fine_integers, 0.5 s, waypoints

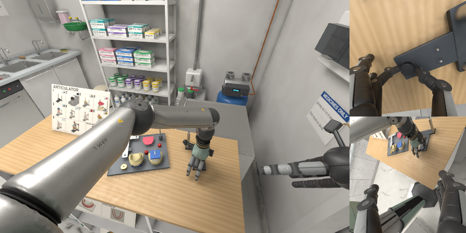R 393 -187 364, 20 64 -74, 42 -74 -52, 126, tips 0 -75 145, 23 74 147, 0 74 147, -23 74 147. L 603 6 32, -1 0 -100, 95 -32 -1, 26, tips 0 22 144, 23 -78 145, 0 -22 146, -23 -78 145. Base. Camera 139 18 696, 76 19 -62, 24 -97 0
39287,-18661,36414,-24149,-4525,-4412,12610,0,-7532,14508,2303,7365,14673,0,7365,14673,-2303,7365,14673,60255,589,3157,-25475,-18300,93,2644,0,2250,14435,2303,-7766,14487,0,-2164,14641,-2303,-7766,14486,0,0,0

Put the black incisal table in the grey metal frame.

39258,-18671,36432,-24157,-4529,-4407,12610,0,-7528,14510,2303,7360,14675,0,7360,14675,-2303,7360,14675,60263,545,3291,-25488,-18311,83,2696,0,2361,14442,2303,-7744,14495,0,-2278,14656,-2303,-7744,14495,16,-6,-1
